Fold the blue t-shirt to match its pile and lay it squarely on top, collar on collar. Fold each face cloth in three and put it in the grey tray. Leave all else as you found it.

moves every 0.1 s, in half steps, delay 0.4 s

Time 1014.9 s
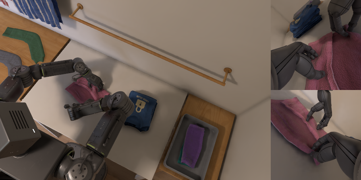C564 R450794359503600504554495584000t515537602i520550605m503548604r489545602l477547592e496707330 L454795391496599491407499536044t513489604i518433606m504432605r490432601l477430592e369736376

R491498489e478488509
Re483492506
R497500494500502500500t502524486 Lt500501500m499500500r500501500
hold
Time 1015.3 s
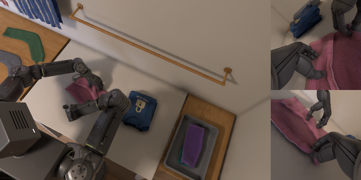C564 R448795358503600504557495582000t515537602i520550605m503548604r489545602l477547592e492704332 L454795391496599491407500536044t513489604i517432605m504432606r490432602l477430592e369736376

Li501500501
Rl500499500
L499500499
R500498497500502500500 L497486497506494497500
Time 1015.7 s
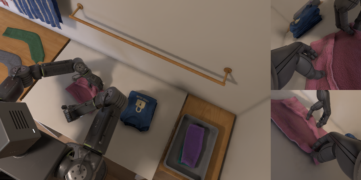C564 R447794357503600504559495581000t515537602i520551605m503548604r489545602l477547592e489703334 L454795391496599491407499536044t513489604i517432605m504433605r489432602l477430592e369736376

R501498499500504500500e496498502 L494470497511490497500
R501498499500506500500e492496503 L494460497514486494500
R501498501500506500500e490492504 L491458497514484494500
R500498500500508500500e490494504 L486466497510478496500t500499500
R501500499e494496503 L479472499506468497500i500501500m501500500
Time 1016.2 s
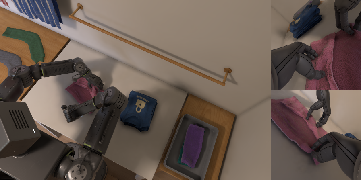C564 R447794357503600504560495580000t515537602i520551605m503548604r489545602l477546592e489703334 L454795391496599491407499536043t513489604i518432606m503433605r489432602l477431592e369736376

R501500499500504500500e494500503 L469476501501462499500
R501500499500502500500 L459478499500460497500l500501500
L449480498500460497500
L442482497500460497500m500501500
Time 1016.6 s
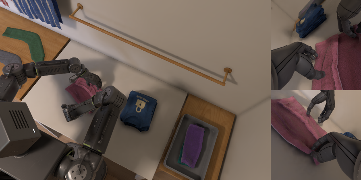C564 R447794357503600504562495578000t515537602i520550605m503548604r489545602l477546592e487702334 L453789392499600499404500528044t513489604i518432606m503433605r489432602l477431592e361733378

L438486496500460497500
L439488494500460497500t500499500i500501500r500501500
L442490494500460497500
L446492493500460497500
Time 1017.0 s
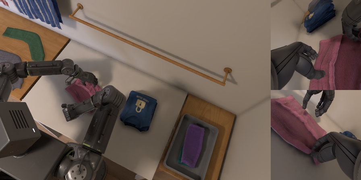C564 R448794357503600503564495577000t515537602i520550605m503548604r489545602l477546592e486701334 L446784392501600500400501503043t513489604i518433606m504433605r489432602l477431592e351731377

L450496491500462500500
L455498490500464500500
L457502490500466500500
L459502488500468500500
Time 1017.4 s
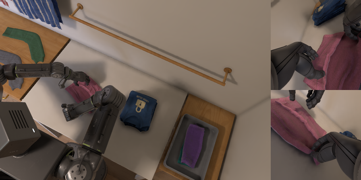C564 R448794357503600503564495577000t515537602i520550605m503548604r489545602l477546592e486701334 L437782392503600501402503482042t513488604i518433606m504433605r489433602l477431592e339730373

L460504490501468499500
L460506487501468499500t500499500i500501500r500501500l500501500
L460508487501466499500m500501500
L462510485500466500500
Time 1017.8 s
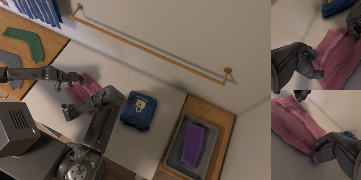C564 R448794357503600503564495577000t515537602i520550605m503548604r489545602l477546592e486701334 L427782390503600502410504458042t513488604i518434606m504434605r489433602l477431592e331730369

L463512484500466500500
L466514484500470500500
L476510488501478501500
hold
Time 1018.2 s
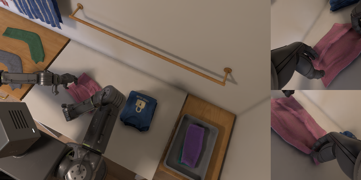C564 R448794357503600503564495577000t515537602i520550605m503548604r489545602l477546592e486701334 L420783389504600503420505441041t513487604i518434606m504434605r489434602l477432592e325730365

hold
L503498497500500500500
hold
L501500499
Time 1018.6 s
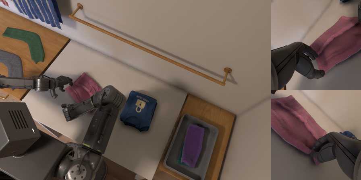C564 R448794357503600503564495577000t515537602i520550605m503548604r489545602l477546592e486701334 L414785387504600504431505428040t513487604i518435606m504434605r489434602l477432592e322731362

L501512496e503500503
L503526494
L504534493
L503536494500502500500
L501524496
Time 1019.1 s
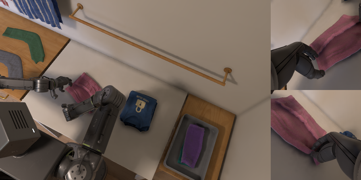C564 R448794357503600503564495577000t515537602i520550605m503548604r489545602l477546592e486701334 L414785386503600504433505426040t513487604i518435606m504434605r489434602l477432592e322731361

hold
hold
hold
L501500499
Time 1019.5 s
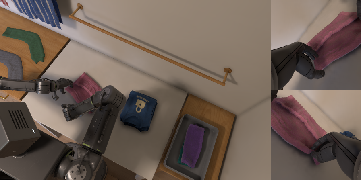C564 R448794357503600503564495577000t515537602i520550605m503548604r489545602l477546592e486701334 L414790386503600504433505426040t513487604i518435606m504434605r489434602l477432592e323733361

L501504499
L501508499
L500510497
L500510497501498499500
L500510497
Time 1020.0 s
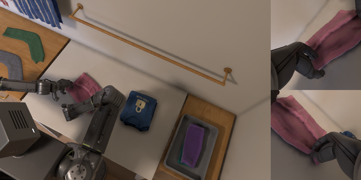C564 R448794357503600503564495577000t515537602i520550605m503548604r489545602l477546592e486701334 L414792386503600504433505426040t513487604i518435606m504434605r489434602l477432592e323734361

L503510497
hold
hold
L500500497
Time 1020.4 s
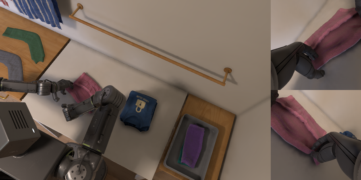C564 R448794357503600503564495577000t515537602i520550605m503548604r489545602l477546592e486701334 L414794386504600504433505426040t513487604i518435606m504434605r489434602l477432592e323734361

hold
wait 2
L501502499
L501504499
L501506499
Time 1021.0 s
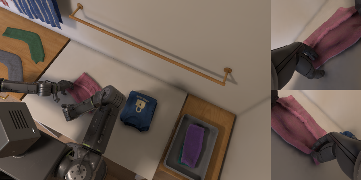C564 R448794357503600503564495577000t515537602i520550605m503548604r489545602l477546592e486701334 L414795386504600504433506426040t513487604i518435606m504434605r489434602l477432592e323735360

L500506497
Li500499499
hold
hold
L500504500t500498500i500501500m500501500r500505500l500505500
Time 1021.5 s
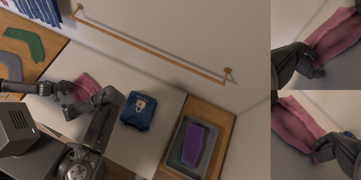C564 R448794357503600503564495577000t515537602i520550605m503548604r489545602l477546592e486701334 L414796386504600504433506426040t513487604i518435606m504435605r489434602l477432592e323736360

Lt500492499i500505500m500502499r500506500l500506500
L501504501t501483497i500509499m500505499
Lt502473493i499513498m500507498
L504502501t502478494i499512498m500508499r500503500l500503500
L503502500t501489497m500506500r500505500l500505500
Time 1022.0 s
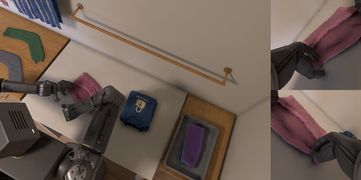C564 R448794357503600503564495577000t515537602i520550605m503548604r489545602l477546592e486701334 L414796386504600504433506426040t513487604i518435605m504435605r489437602l477435592e323736360

L503502500t499503502i500503500r500506500l500506500
Lt499507504i501501501m500502501r500506500l500506500
L503504500t499507503i501500501r500503500l500503500
L503504500t499508502i500498501m500500501r500499500l500499500
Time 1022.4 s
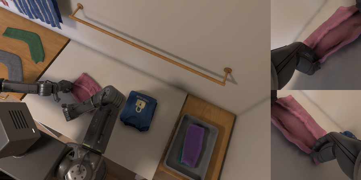C564 R448794357503600503564495577000t515537602i520550605m503548604r489545602l477546592e486701334 L415796386504600504433506426008t514464599i517446604m504441603r490441602l477439592e324736360

L503504500t499508502i500497501l500497500
L503504500t499507502i500496501r500497500
L503504500t500502501i500497501m500498501r500502500l500502500
L503504500t501494499i500501500m500500501r500504500l500505500
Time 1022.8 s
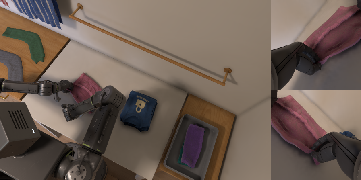C564 R448794357503600503564495577000t515537602i520550605m503548604r489545602l477546592e486701334 L415796387504600504433506426009t513468602i518449604m504446604r490447602l477446592e324736361

L503506500t502484495i500507499m500502500
L504504501t503474489i500512496m500506499r500503500
L503504500t503477488i500513495m500506498r500502500l500502500
L503504500t502481490i499513495m500506498r500503500l500502500
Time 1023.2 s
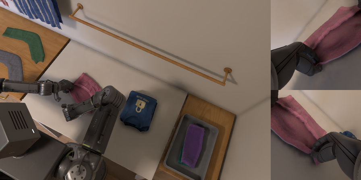C564 R448794357503600503564495577000t515537602i520550605m503548604r489545602l477546592e486701334 L415796387504600504433506426014t513474604i517448604m504446604r489446602l477444592e324736361

Lt502481490l500502500
L503504500i499514495r500502500l500502500
Lt503481489m500506498l500502500
L503504503t503480489i500515494r500501500
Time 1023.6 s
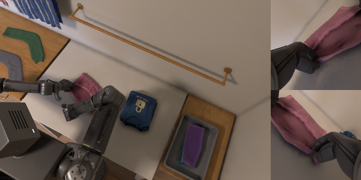C564 R448794357503600503564495577000t515537602i520550605m503548604r489545602l477546592e486701334 L416796388504600504433506426000t514462601i518451604m504450603r490450602l477449592e325736361

Lr500501500l500502500
L504504501i499515494m500506498r500501500
Lt502479489r500501500
hold
Lt503479488i500516493m501506498r500501500l501501500
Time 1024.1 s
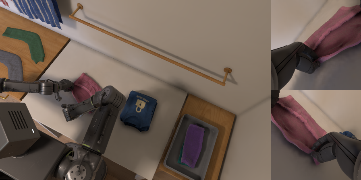C564 R448794357503600503564495577000t515537602i520550605m503548604r489545602l477546592e486701334 L416796388504600504433506426000t514462601i518451604m503451603r490453602l476451592e325737361

Lt503478488i500517493
hold
Li496516494r500501500l500501500
Lm500505498
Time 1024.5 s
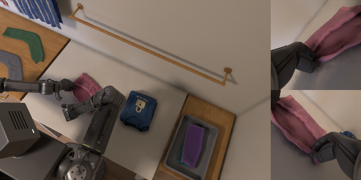C564 R448794357503600503564495577000t515537602i520550605m503548604r489545602l477546592e486701334 L417796388504600504433506426000t514462601i517451605m503452603r490455602l476453592e326737361

Ll500501500
Lt502478487i496516493m500505498r500501500l500501500
Li496517493m501505498
hold
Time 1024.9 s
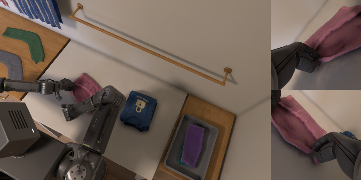C564 R448794357503600503564495577000t515537602i520550605m503548604r489545602l477546592e486701334 L417796389504600504433506426000t515461602i521452605m504454603r490456602l477454592e326737362

Lt501477487m501505498r500501500l500501500
R501494499500502500500 L501502496497500503500m500506498
R503488500499506501500 L501496499494500506500
R504482501496508504500 L504488501493502507500t501476486m500506497r500501500l500501500
R507478504494506506500 L506482503493502507500i495517492m500506497
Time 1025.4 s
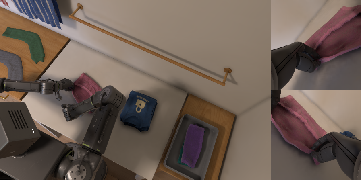C564 R448794357503600503564495577000t515537602i520550605m503548604r489545602l477546592e486701334 L417796389504600505433506426000t516461602i521453605m504455604r490457602l477455592e326737362

R509478508494504506500 L509478505494502506500
R512478511496502504500 L511478508494500506500i496518492
R514478514496500504500 L513478512494500506500
R517480517494500506500 L513480515494500506500
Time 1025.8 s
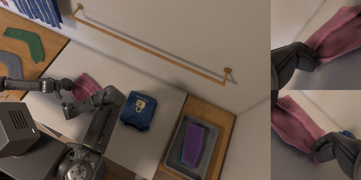C564 R448792357502600502567497575000t515537602i520550605m503548604r489545602l477546592e487700334 L417795389502600501433502426000t516461602i521453605m504455604r490458602l477456592e326736362

R520480519494500506500 L514480517496500504500
R522482521494500506500 L516482518496500504500
R523484522496500504500 L517482519496500504500
R525486524496500504500e527496487 L519484521494500506500
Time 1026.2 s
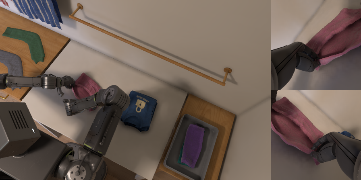C564 R450789359499600499567502574000t515537602i520550605m503548604r489545602l477546592e491697333 L418791391498600498433497426000t514461602i518452606m503455604r490458602l477457592e329735365

R526488525496500504500e532504484 L520486522494500506500
R526490528494500506500 L522488524494500506500
R527492526494500506500 L522490524496500504500
R526494528494500506500 L522492524496500504500
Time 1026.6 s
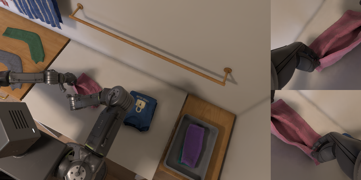C564 R453786363496600495567506574000t515537602i520550605m503548604r489545602l477546592e495694331 L421788394495600495433493426000t514461602i519452606m503455604r490458602l477457592e332734368

R525496526496500504500 L522494524496500504500
R525500526496500504500 L519496524494500506500
R526502525496500504500e517516491 L520498522494500506500
R525504524494500506500e524522487 L519500521496500504500
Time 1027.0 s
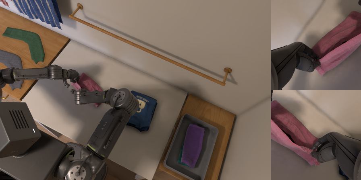C564 R458784368493599492567511573000t515537602i520550605m503548604r489545602l477546592e500694328 L425787399492599492433489427000t514461602i519452606m503455604r490458602l477457592e337734370

R523506522494500506500e518524490 L517504519496500504500
R522508521497500506500 L516506518496498504500e531498511
R519510518496500504500 L514508517496500504500
R516512515496500504500 L513510515496500504500
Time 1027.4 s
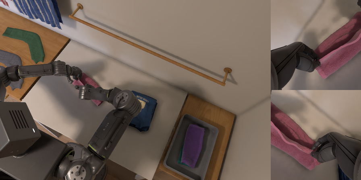C564 R462784373490599489567515573000t515537602i520550605m503548604r489545602l477546592e503695326 L428786403489599488433484427000t514461602i519452606m503455604r490458602l477457592e343734373

R513516512494500506500 L512512511494500506500
R512516511494500506500 L510514510494500506500
R509516508494500506500 L507514507494500506500
R507518504496500504500 L504516504496500504500
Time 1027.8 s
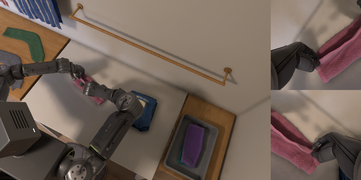C564 R465786377487598486566519573000t515537602i520550605m503548604r489545602l477546592e505698325 L430787406487598485434480427000t514461602i519452606m503455604r490458602l477457592e348734375

R504516501497500503500 L503514503497500503500
hold
Rt502525486
hold
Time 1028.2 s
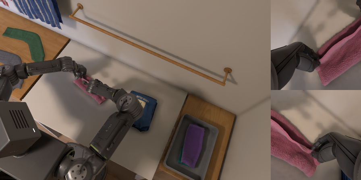C564 R467789379484597482565524572000t515537602i520550605m503548604r489545602l477546592e506700325 L432790409483597481435475428000t514461602i519452606m503455604r490458602l477457592e352734375

Rm501493497r500499500
hold
Rt502522488i497484494m501493498 L500498497t502479488i498517492
R501500499t500511495i497490497m500496499r500502500l500502500 L500496497t500490495i498510496m501502499r500497500l500497500
Rt498496501i498499500m500502501r500507500l500505500 L501494499503500500500t499506501i499500499m501495501r500493500l500491500
R503500500501500499500t498491502i498502500m500504501l500505500 L501494499504500498500t499512503i500497500m500493502l500492500
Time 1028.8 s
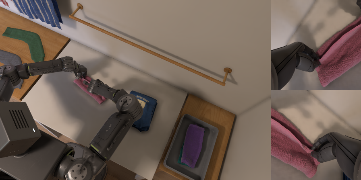C564 R467791380483597481565525571000t515537603i520550605m503548604r489544602l477546592e506702325 L432792409482596481435474429000t514461602i519452606m503455604r490458602l477457592e354735376

R503500500503500497500t498488502i499503500m500506501r500507500l500506500 L503494500t498514503i500497500m500492502r500492500l500494500
R501500501t499488501i499505500m500506500r500506500l500507500e501512499 L501496501503498497500t499514502i500495500m500492501r500492500l500494500
R501498501504500498500t500494500i500503500m500503500e503512497 L503496503504498496500t500507500m500496500
R504498501506500497500t500496500i500504500m500504500r500505500l500506500e503510497 L503498503506500494500t500505500i500495500m500496500r500494500l500494500e499502499
R507498504507500496500i500503500 L506498503506500494500t500502500
